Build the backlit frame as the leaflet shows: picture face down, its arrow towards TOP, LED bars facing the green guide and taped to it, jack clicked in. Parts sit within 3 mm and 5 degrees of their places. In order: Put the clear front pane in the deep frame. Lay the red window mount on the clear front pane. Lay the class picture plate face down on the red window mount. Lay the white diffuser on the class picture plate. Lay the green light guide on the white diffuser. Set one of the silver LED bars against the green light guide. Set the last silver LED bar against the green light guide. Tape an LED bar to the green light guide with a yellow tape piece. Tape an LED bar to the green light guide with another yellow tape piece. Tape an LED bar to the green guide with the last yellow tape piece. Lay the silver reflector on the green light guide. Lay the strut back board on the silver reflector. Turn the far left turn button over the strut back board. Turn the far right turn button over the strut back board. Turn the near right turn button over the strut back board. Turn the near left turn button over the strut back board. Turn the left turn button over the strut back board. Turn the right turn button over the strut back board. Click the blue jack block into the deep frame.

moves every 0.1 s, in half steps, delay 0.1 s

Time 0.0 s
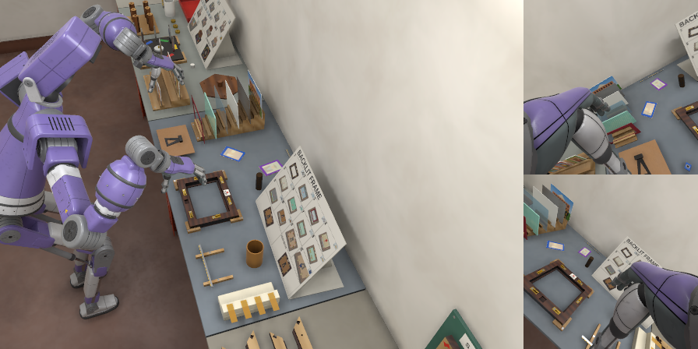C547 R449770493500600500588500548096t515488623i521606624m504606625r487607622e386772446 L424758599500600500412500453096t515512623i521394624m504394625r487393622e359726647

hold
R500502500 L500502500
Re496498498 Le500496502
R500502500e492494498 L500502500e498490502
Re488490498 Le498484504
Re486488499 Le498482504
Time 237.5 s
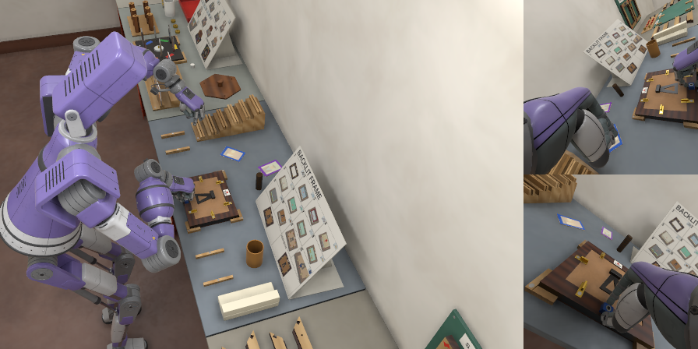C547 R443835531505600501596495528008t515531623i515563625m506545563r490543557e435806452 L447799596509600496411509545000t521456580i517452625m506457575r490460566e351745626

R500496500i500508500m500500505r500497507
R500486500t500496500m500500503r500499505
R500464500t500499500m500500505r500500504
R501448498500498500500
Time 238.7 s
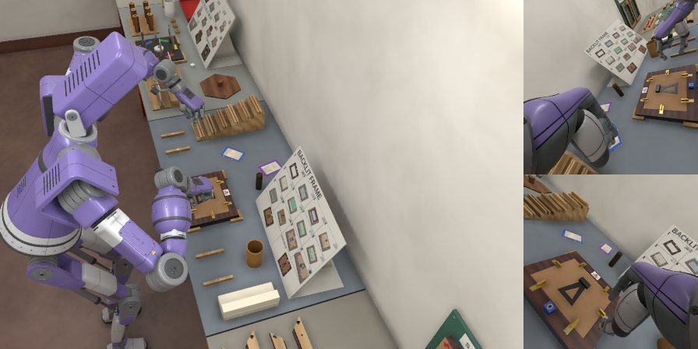C547 R463815512502600504578495562020t515522624i515572625m506544574r490540566e444785421 L447799596508600496411509545000t521456580i517452625m506457575r490460566e351746626

R557458430503470499500e481418405
R554460427503468499500
R554462425501468498500
R557462424501468496500
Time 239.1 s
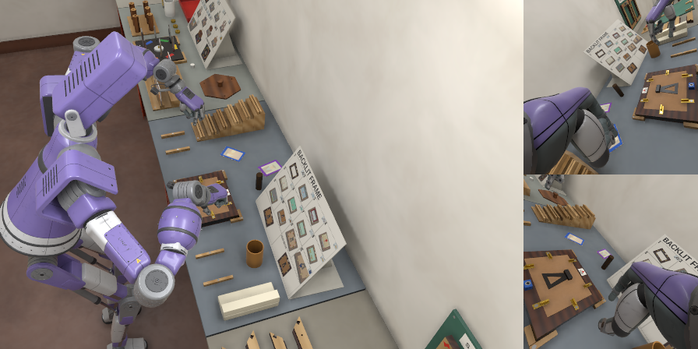C547 R475806496503600506561494579020t515522624i515572625m506544574r490540566e439768402 L447799596509600496411510545000t521456580i517452625m506457575r490460566e351745626

R557464424501470496500
R552468431501472496500
R533480458501482498500
R511494487
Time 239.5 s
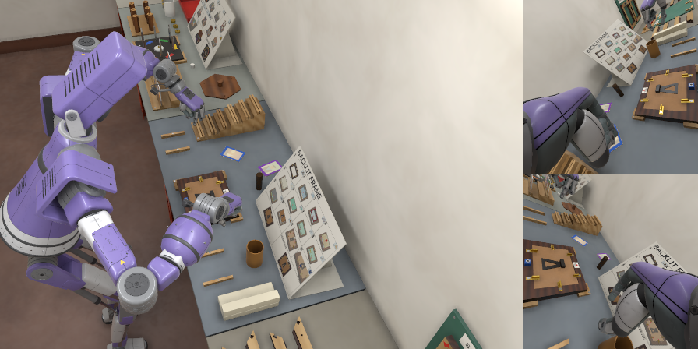C547 R485799482504600508545491589020t515522624i515572625m506544574r490540566e434758395 L447799596509600496411510545000t521456580i517452625m506457575r490460566e351745626

hold
hold
hold
R500500500
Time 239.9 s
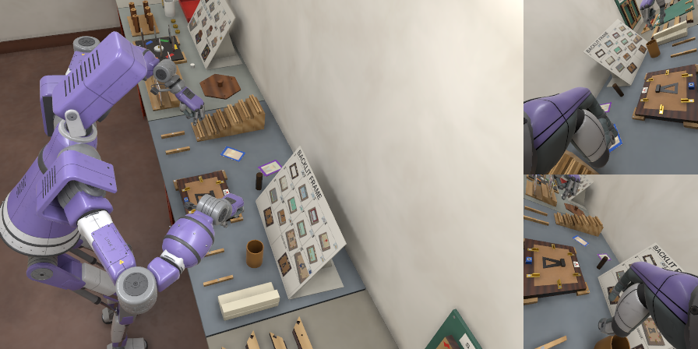C547 R485799482504600507545491589020t515522624i515572625m506544574r490540566e434758395 L447799596508600496411509545000t521456580i517452625m506457575r490460566e351745626

hold
hold
hold
hold
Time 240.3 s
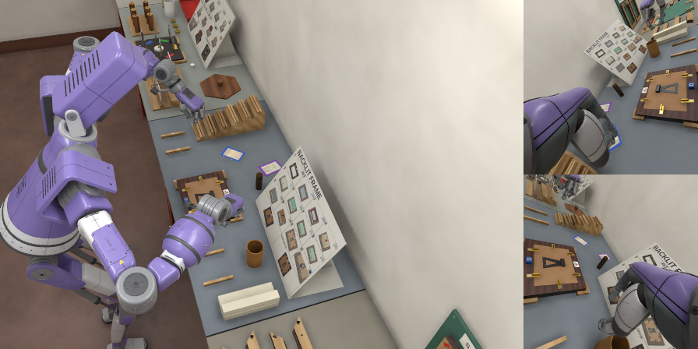C547 R486799482504600507545492589020t515522624i515572625m506544574r490540566e434758395 L447799596509600496411509545000t521456580i517452625m506457575r490460566e351745626

hold
hold
hold
hold
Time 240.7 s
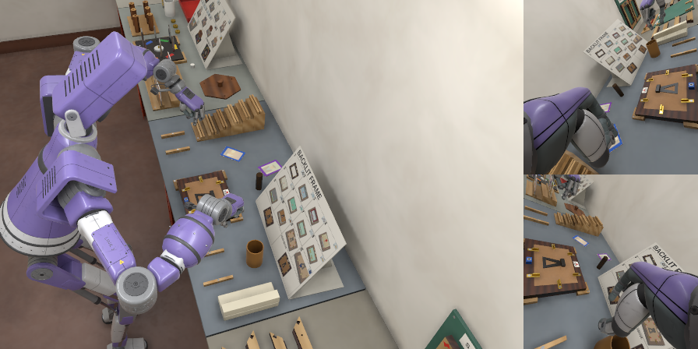C547 R486799482504600507545492589020t515522624i515572625m506544574r490540566e434758395 L447799596509600496411509545000t521456580i517452625m506457575r490460566e351745626

done
